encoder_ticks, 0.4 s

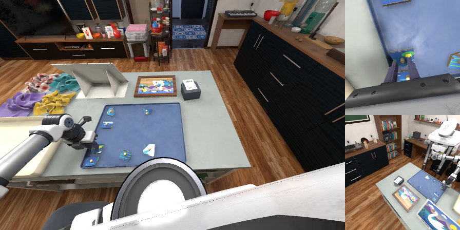R joints -101 101 104 112 85 73 -1, 549 337 40, 0 0 -100, -13 -99 0, 25. Torso joints 628. Base. Camera 242 -16 611, 59 -13 -80, -21 -98 0
895,3194,3235,3326,3017,2877,2032,25,628,0,0,2048

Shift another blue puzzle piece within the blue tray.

899,3184,3251,3322,3032,2866,2029,0,628,0,0,2048
